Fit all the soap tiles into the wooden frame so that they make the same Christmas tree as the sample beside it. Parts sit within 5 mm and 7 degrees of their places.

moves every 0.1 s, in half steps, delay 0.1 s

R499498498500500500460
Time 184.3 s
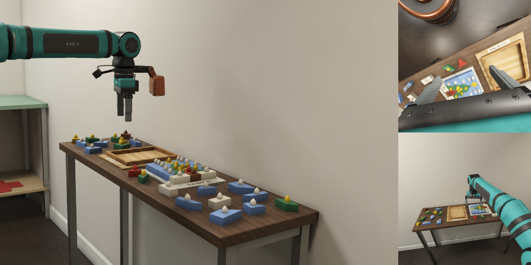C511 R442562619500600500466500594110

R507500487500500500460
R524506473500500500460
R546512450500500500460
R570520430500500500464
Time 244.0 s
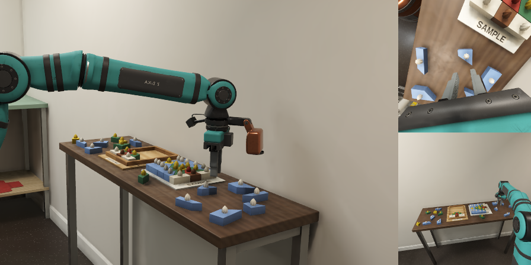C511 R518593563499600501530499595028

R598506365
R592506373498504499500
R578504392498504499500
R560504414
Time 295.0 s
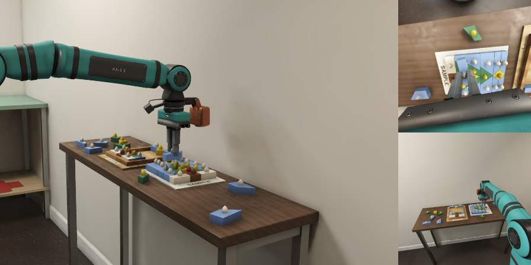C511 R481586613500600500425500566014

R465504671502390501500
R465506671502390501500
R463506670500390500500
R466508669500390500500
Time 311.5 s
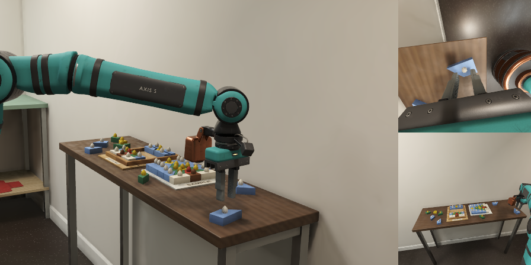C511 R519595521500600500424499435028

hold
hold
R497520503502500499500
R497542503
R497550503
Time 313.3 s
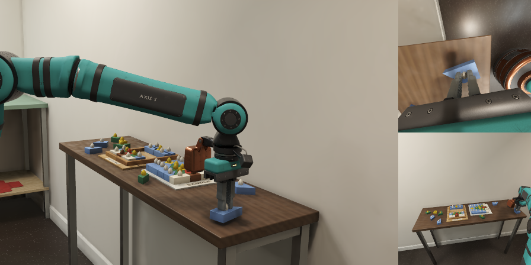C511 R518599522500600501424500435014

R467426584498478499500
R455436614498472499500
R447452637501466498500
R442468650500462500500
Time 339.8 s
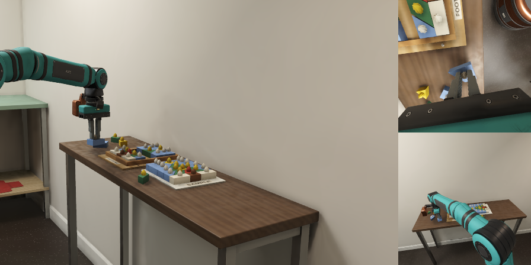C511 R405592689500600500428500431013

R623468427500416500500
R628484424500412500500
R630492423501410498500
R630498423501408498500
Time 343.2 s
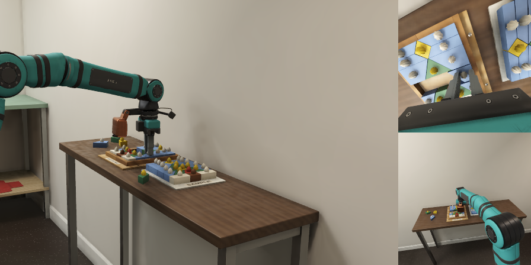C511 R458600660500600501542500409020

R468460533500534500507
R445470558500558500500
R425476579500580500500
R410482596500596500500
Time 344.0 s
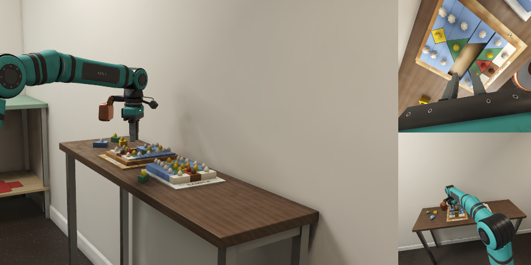C511 R438593682501600500468500405027

R393498616502616501500
R393502616502616501500
R393504614502614501500
R396508611502612501500
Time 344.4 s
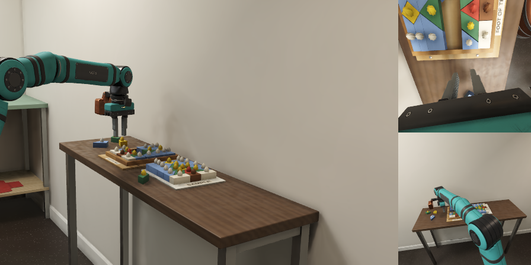C511 R422593700501600499418500442027

R402510604502606501500
R416508590502590501500
R434506569502572501500
R458502543502546501500
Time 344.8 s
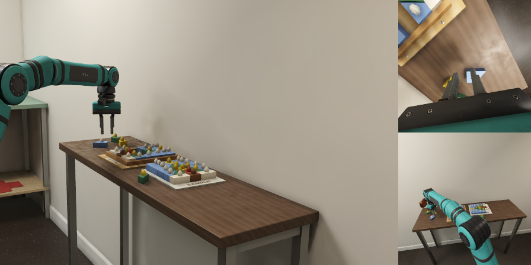C511 R407595716500600499400500493027

hold
hold
hold
hold
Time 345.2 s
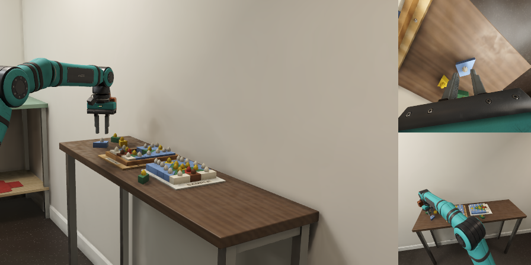C511 R403595720500600500400500508027

hold
R499520498
R499540498
R499548498
R498542499
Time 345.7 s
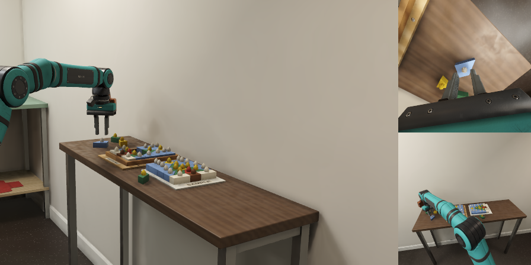C511 R403599720500600500400500508027

R499524498
R499514498
hold
R499500498500502500479
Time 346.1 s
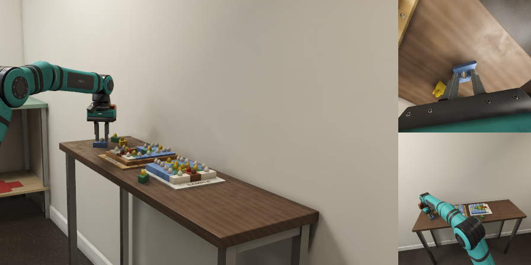C511 R403604720500600500400500508027

hold
R499496498
hold
R499492498
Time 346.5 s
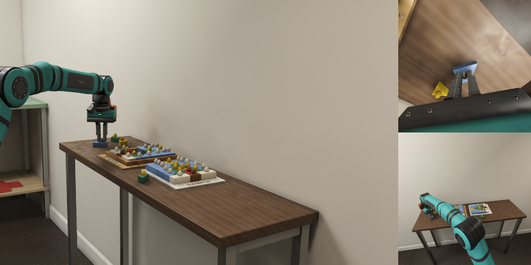C511 R403604720500600500400500509014

R499478498
R501458496500496500500
R509436488500482500500
R521424477500464500500
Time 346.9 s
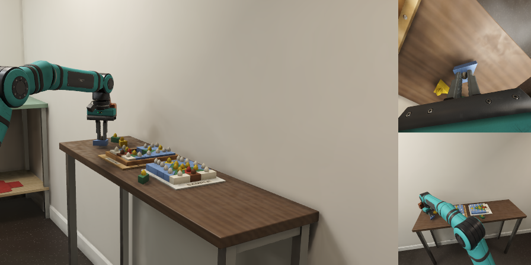C511 R404599720500600500400500507014

R537426462500440500500
R551436447500418500500
R562454438500400500500
R568470429500388500500
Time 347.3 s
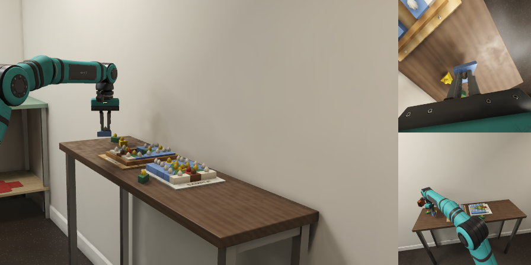C511 R411589714500600500405500469014

R571482426500382500500
R574490424500380500500
R573494426500380500500
R573496426500380500500
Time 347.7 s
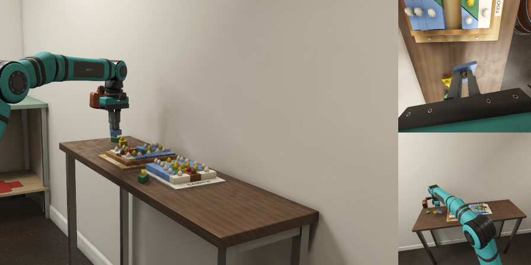C511 R422588703500600500442500418014

R573500426500380500500
R573502426500380500500
R571504428501384498500
R566502431501390498500
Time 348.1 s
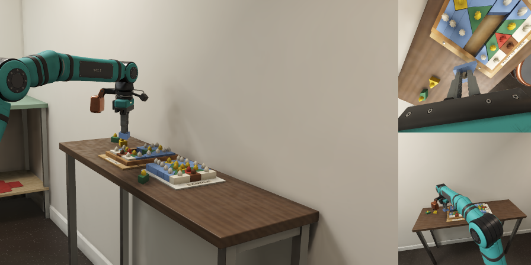C511 R434588692499600501503501400014

R555504440499406498500
R545504454498426499500
R529502470498452499500
hold
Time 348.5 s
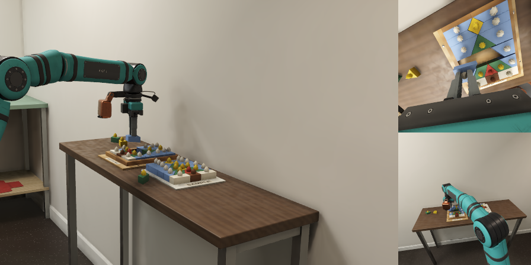C511 R442589684500600500545500411014

hold
hold
hold
hold
R499516498
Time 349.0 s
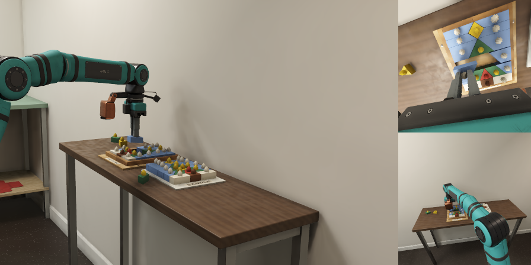C511 R442589683500600500549500413014

R498534499
R498548499502498499500
R498548499
R499544498
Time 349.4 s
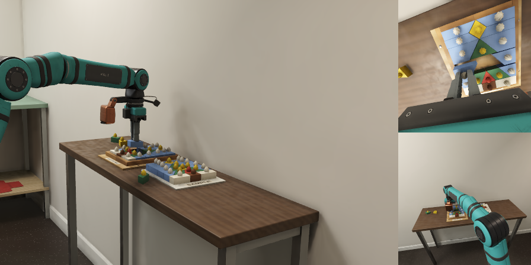C511 R442596684500600500550500413014

R499536498500500500500
R498526499
R496514501
R496506501
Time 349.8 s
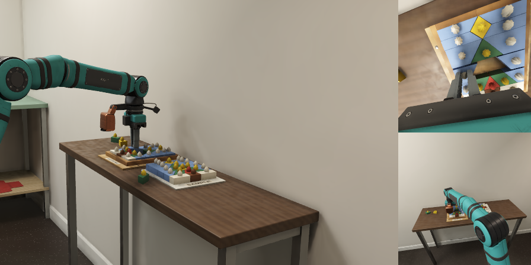C511 R442601684500600500550500413014

hold
R498498499
hold
hold
R499496498500500500510
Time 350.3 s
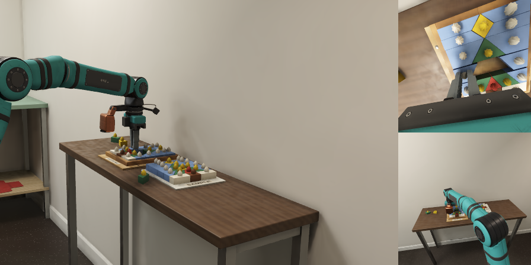C511 R442602684500600500550500413014

R499496498500500500507
hold
hold
R499486498
R499470498
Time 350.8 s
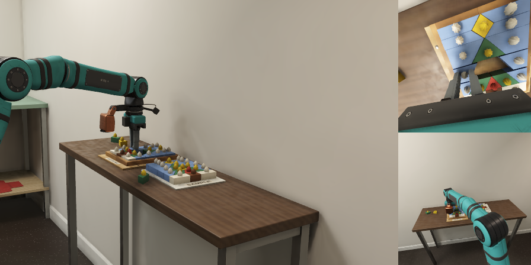C511 R442602684500600500550500413021

R502456486502502501500
R505456464502506501500
R514462433500512500507
R518472399500518500500
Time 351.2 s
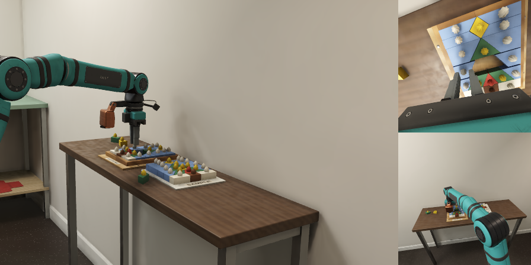C511 R442596682500600500548500413021

R526478372500522500500
R529482352500526500500
R531484343500528500500
R530488338500528500500
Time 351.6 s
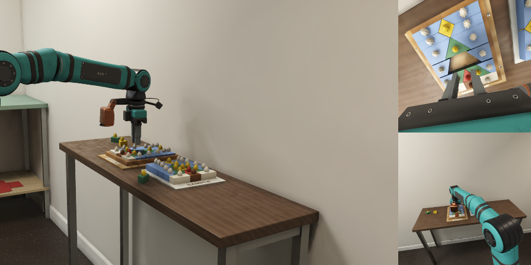C511 R447593663500600501538501407028

R533492337500528500500
R531496336498528499500
R531500336498528499500
R530504338498528499500
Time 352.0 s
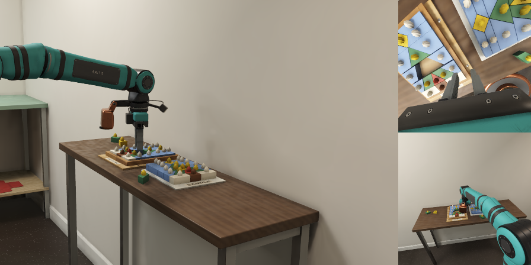C511 R452592638500600501523501403028

R532506341498528499500
R531508345498528499500
R527510360498526499500
R521508383500522500500
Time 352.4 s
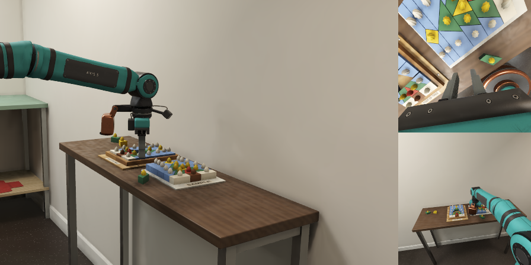C511 R457594614500600500509500400028

R513506419
R508502453
R504500478498504499500
hold
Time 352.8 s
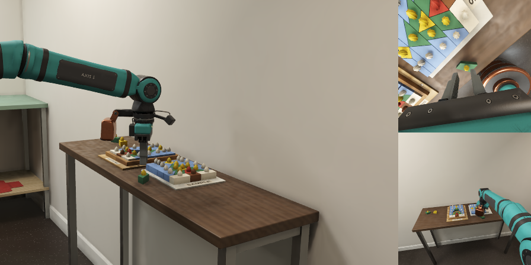C511 R460595601500600501501501400028

hold
hold
R496520499501500498500
R496542499
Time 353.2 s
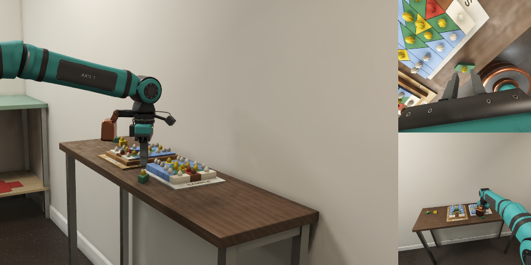C511 R460595601500600500500500400028

R496550499
R498542499
R498526499
R498514499
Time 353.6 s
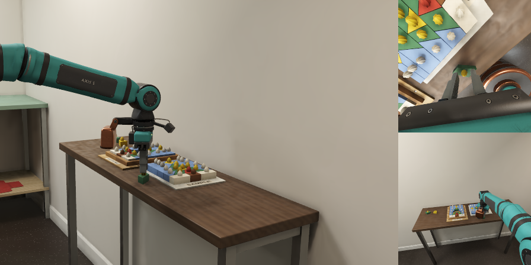C511 R460602601500600500500500400028

hold
hold
hold
R499498498500500500479
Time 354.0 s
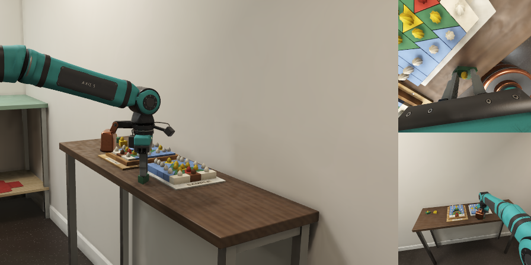C511 R459604601500600500500500400028

hold
hold
hold
R498488499
R498470499
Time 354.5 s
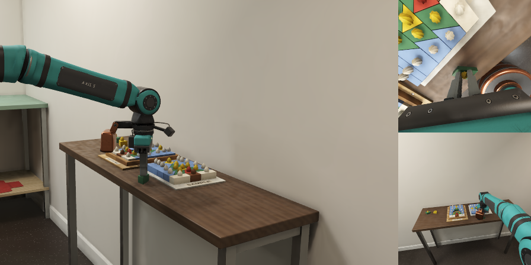C511 R459604601500600500500500400013

R497448510
R497428528
R493422558
R490428591500502500500
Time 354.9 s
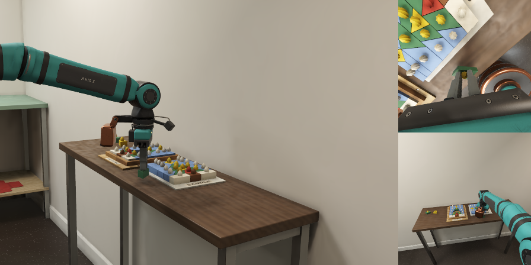C511 R459596603500600500500500400013

R488444617500504500500
R486462633
R483478642500504500500
R482488646502504501500
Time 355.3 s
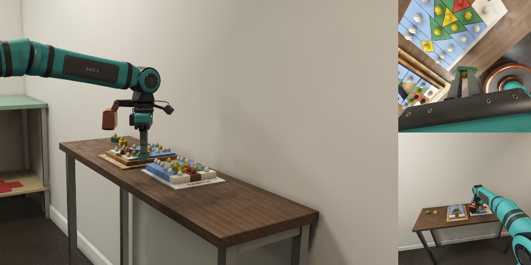C511 R457588621500600499498499400013

R483496649502504501500
R483500649502504501500
R482504644
R483506640502504501500
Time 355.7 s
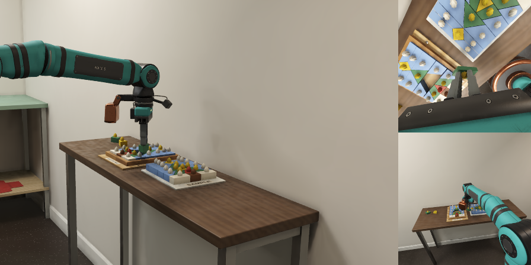C511 R455587644500600499496499400013

R484508624
R487508604
R491506572502502499500
R494500540
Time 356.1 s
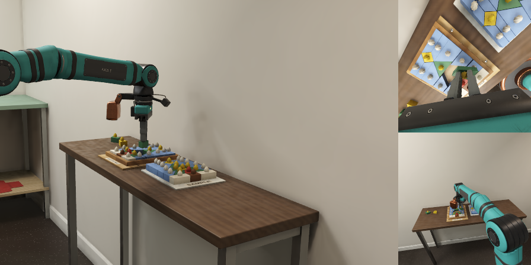C511 R453589663500600500495500400013

R495498517
R497496503500500500500
hold
hold
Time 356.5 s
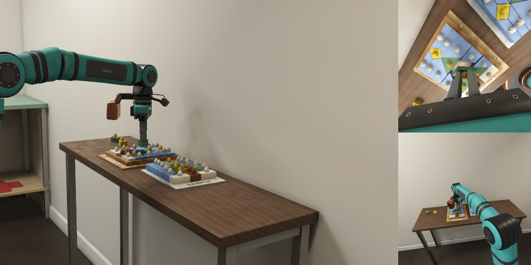C511 R452589667501600500494500400013

hold
R501516498
R501534498500502500500
R501548498
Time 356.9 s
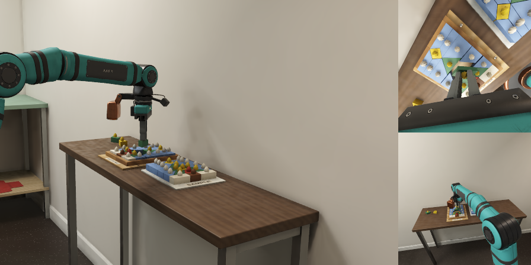C511 R452590667500600500494500400013

R501550498
R499546496
R499538496
R500526494
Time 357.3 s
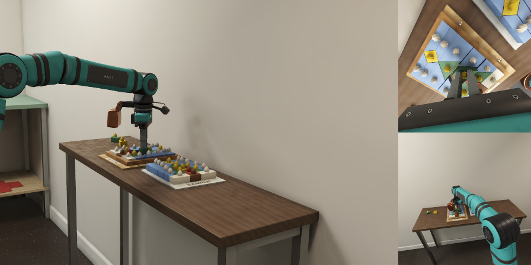C511 R452598667500600500493500400013

R500514494
hold
hold
hold
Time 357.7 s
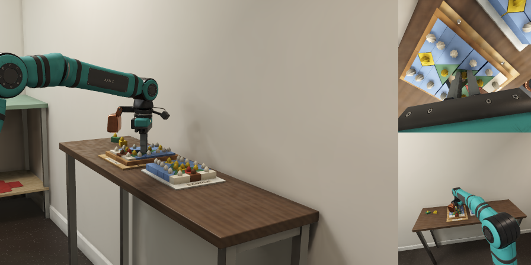C511 R453601666500600500493500400013

hold
R501498498500500500510
R501498498500500500507
hold
hold
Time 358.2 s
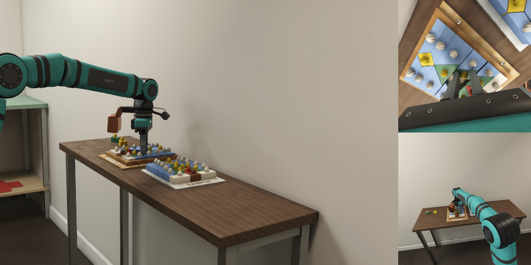C511 R453602666500600500493500400020

R499486498
R499468498
R492456508
R482454528
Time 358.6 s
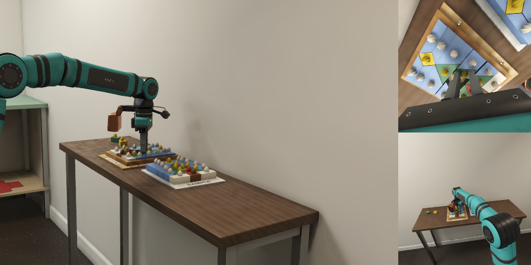C511 R453599666500600500493500400020

R468464560500500500507
R453474593
R442478619
R431482637
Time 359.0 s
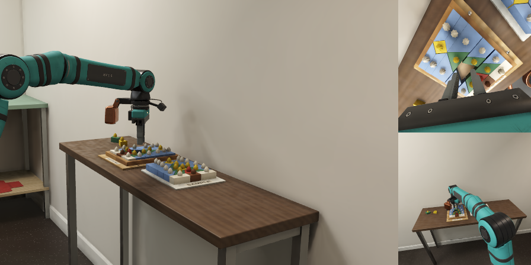C511 R447594679500600499493499400027

R426486646
R423488649502502501500
R423492651
R422496653
